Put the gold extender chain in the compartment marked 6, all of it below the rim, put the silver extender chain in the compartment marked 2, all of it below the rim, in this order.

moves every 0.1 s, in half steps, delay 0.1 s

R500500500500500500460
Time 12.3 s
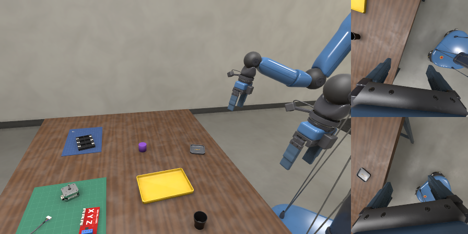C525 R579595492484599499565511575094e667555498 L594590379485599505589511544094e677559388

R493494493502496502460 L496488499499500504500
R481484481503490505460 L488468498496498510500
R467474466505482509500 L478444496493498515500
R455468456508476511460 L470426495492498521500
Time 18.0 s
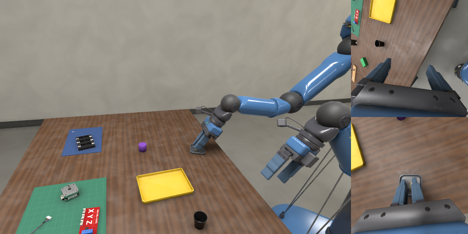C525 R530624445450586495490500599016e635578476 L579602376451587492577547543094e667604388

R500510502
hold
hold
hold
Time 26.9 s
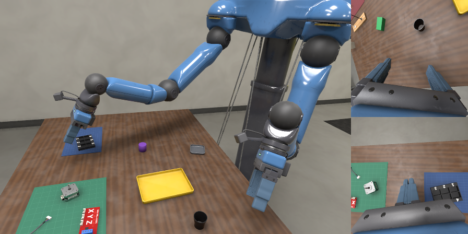C525 R411604415454586478456500590002e497572478 L558602353471587459523547585094e611604423

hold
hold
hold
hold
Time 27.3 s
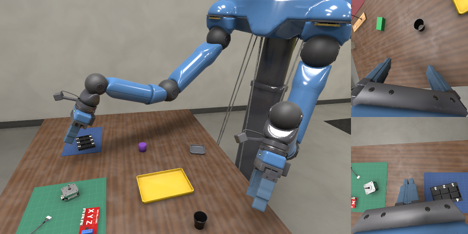C525 R411604415454586478456500590002e497572478 L558602353471587459523547585094e611604423

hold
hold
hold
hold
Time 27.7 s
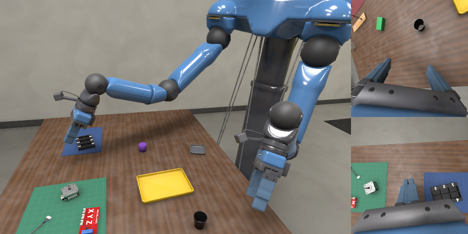C525 R411604415454586478456500590002e497572478 L558602353471587459523547585094e611604423

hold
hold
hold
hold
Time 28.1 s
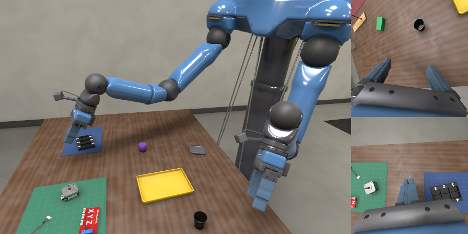C525 R411604415454586478456500590002e497572478 L558602353471587459523547585094e611604423

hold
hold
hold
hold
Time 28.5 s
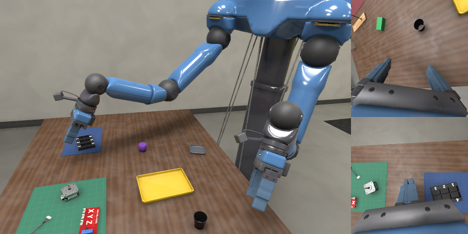C525 R411604415454586478456500590002e497572478 L558602353471587459523547585094e611604423

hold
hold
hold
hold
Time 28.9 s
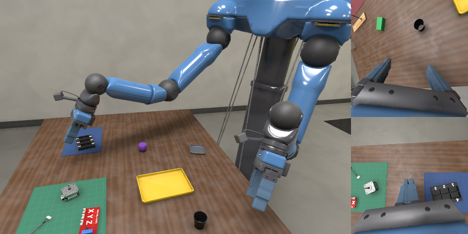C525 R411604415454586478456500590002e497572478 L558602353471587459523547585094e611604423

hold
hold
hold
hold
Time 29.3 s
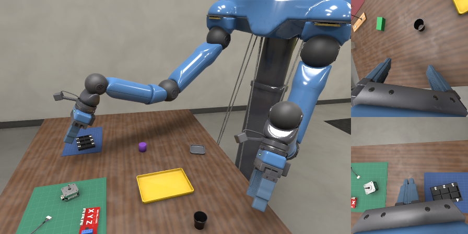C525 R411604415454586478456500590002e497572478 L558602353471587459523547585094e611604423

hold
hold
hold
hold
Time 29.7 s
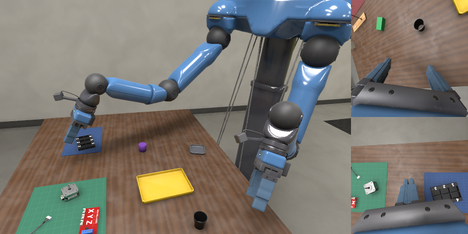C525 R411604415454586478456500590002e497572478 L558602353471587459523547585094e611604423

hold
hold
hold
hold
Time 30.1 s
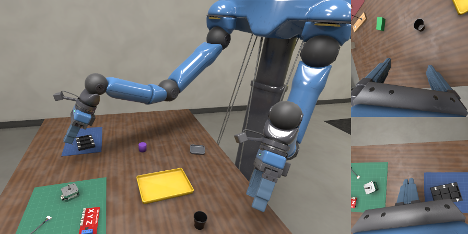C525 R411604415454586478456500590002e497572478 L558602353471587459523547585094e611604423

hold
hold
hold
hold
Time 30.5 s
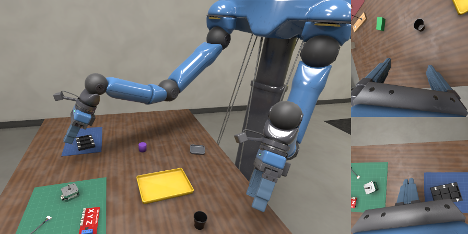C525 R411604415454586478456500590002e497572478 L558602353471587459523547585094e611604423

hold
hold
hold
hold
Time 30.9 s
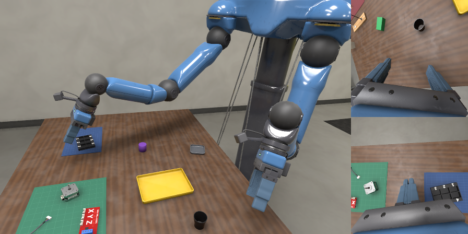C525 R411604415454586478456500590002e497572478 L558602353471587459523547585094e611604423

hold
R502506520500502500500
R506514543500506497500
R509524565502508496500
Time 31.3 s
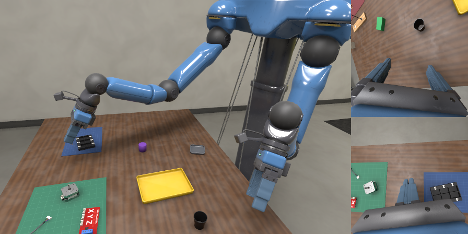C525 R411605418454586478457500590002e498575481 L558602353471587460523547585094e611604423

R509528579502510496500
R510530584502512496500
R510528576502510496500
R508526553502508496500
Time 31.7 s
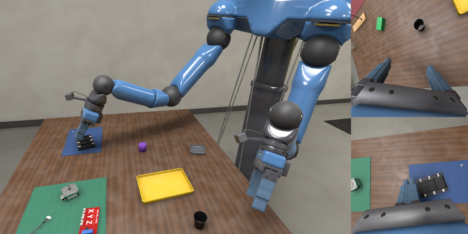C525 R413610433455588482464500593002e501583488 L557602353471587460523547585094e611604423

R505524531
R503524518502502499500
R501524509
R501522504
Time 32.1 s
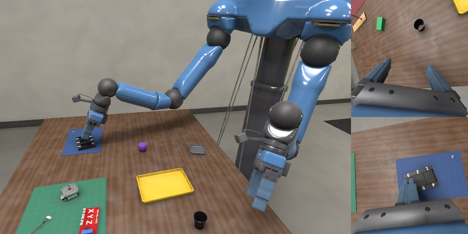C525 R414616441456589485467500594002e504588492 L558602353471587459523547585094e611604423

R500522503
R500520500
R500518500
R500510500
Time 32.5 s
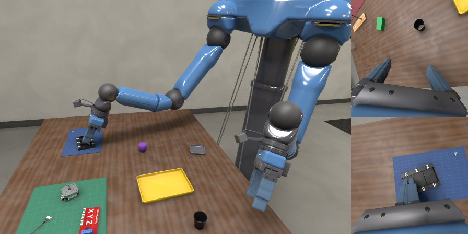C525 R414622442456589485467500594002e505589493 L558602353471587459523547585094e611604423

hold
hold
hold
hold
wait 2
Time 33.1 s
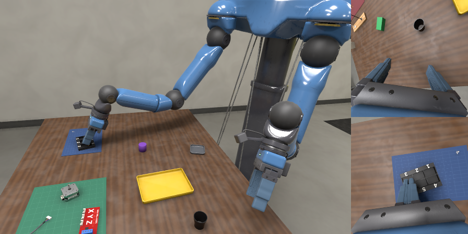C525 R414623442456589485467500594002e505589493 L558602353471587459523547585094e611604423

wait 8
R500500500500500500513
hold
hold
hold
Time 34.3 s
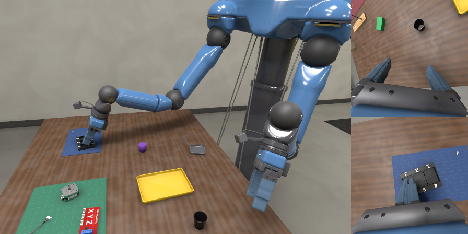C525 R414623442456589485467500594002e505589493 L558602353471587459523547585094e611604423

hold
hold
hold
hold
R496480505
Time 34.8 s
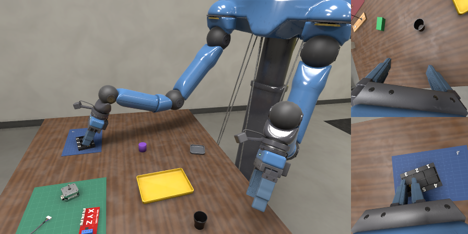C525 R414623442456589485467500594015e505589493 L558602353471587459523547585094e611604423

R491460511500502500511
R476446525498508501500
R461442538500514503500
R445458551500518503500
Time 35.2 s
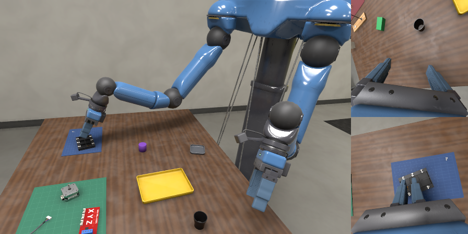C525 R410614446455588486471500596015e502587493 L558602353471587459523547585094e611604423

R437482559500520503500
R440510557500518503500
R449526549501516504500
R463524534501512504500
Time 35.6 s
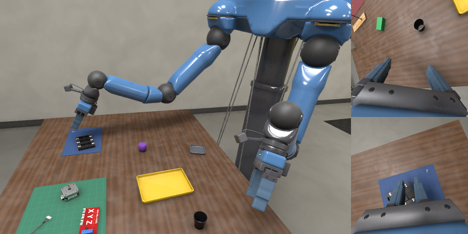C525 R395613459451587494487500599026e494581496 L557602353471587459523547585094e611604423

R478516521500508503500
R491508509
hold
hold
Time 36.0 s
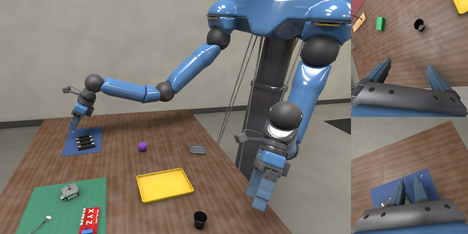C525 R392615462450587495490500600026e493581497 L558602353471587459523547585094e611604424

R489512515500500500490
R478524531
R471528538498500501500
R469528536
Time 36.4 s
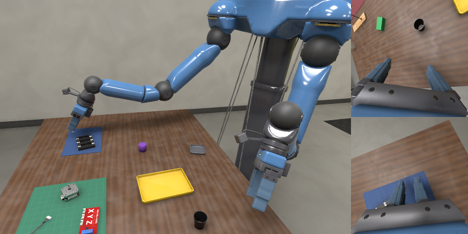C525 R389619466450587495490500600026e492580499 L558602353471587460523547585094e611604423

R478526528
R490522514
R496518505
R498516501
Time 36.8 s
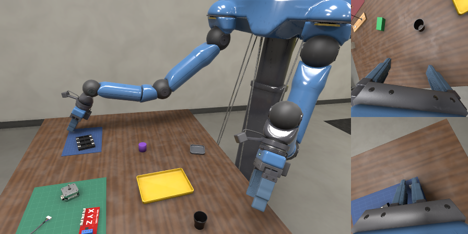C525 R385624471450586495490500600016e489579502 L557602353471587459523547585094e611604424

R497510500
hold
hold
hold
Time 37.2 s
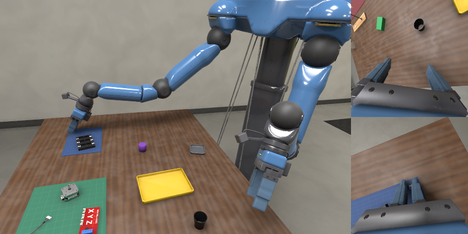C525 R385626471450586495490500600016e489578502 L558602353471587459523548585094e611604423

R498504501500500500490
hold
hold
hold
hold
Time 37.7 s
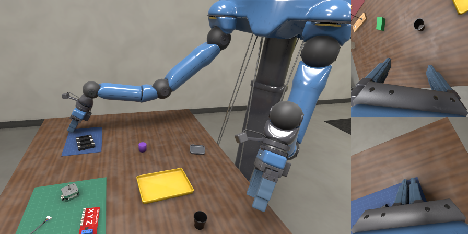C525 R385626472450586495490500600003e489578502 L558602353471587459523548585094e611604424

R499504498500500500497
hold
R500504497500500500506
hold
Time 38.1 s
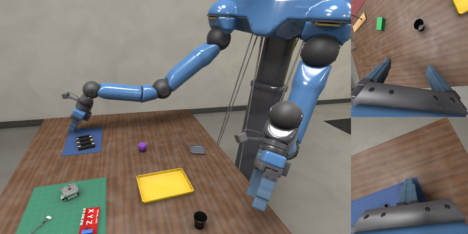C525 R385626472450586495490500600000e489579502 L558602353471587459523548585094e611604424

hold
hold
hold
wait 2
R502486496
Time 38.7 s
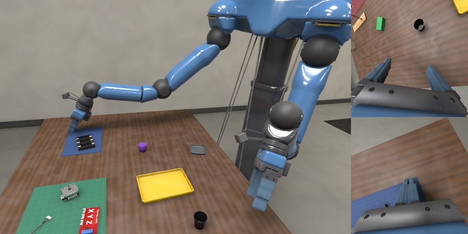C525 R385626472449586495490500600002e489579502 L558602353471587459523548585094e611604423

R506468491499498498500
R523462477499494498500
R541464461502490499500
R555470449502486499500
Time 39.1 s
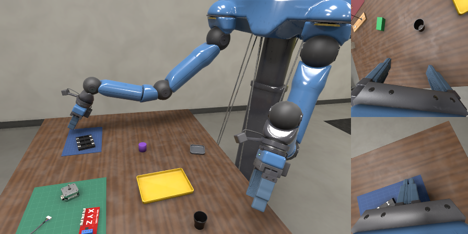C525 R390619466451587493486500599002e492581500 L557602353471587459523547585094e611604423

R562474442500484497500
R558480444501486494500
R550482450500488497500
R538486463499490498500
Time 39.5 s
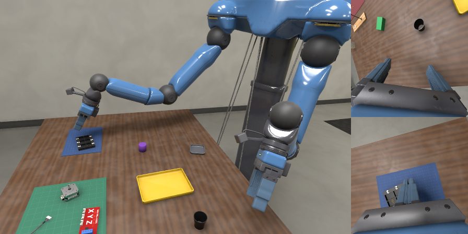C525 R401614455453588489476500597002e496584497 L558602353471587459523547585094e611604423

R524492478500494497500
R510496490
R503498498500498500500
hold
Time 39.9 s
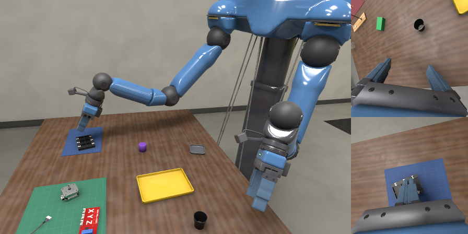C525 R405612451455588487472500596002e499585495 L558602353471587459523547585094e611604423

hold
hold
hold
hold
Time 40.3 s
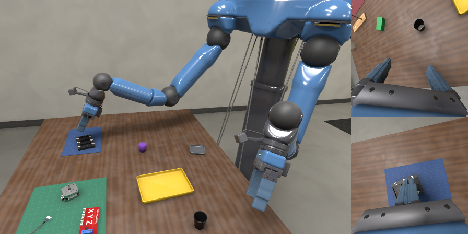C525 R406612451454588487472500596002e499585496 L558602353471587459523547585094e611604423

hold
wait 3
R500512486
R499526474
R498528477
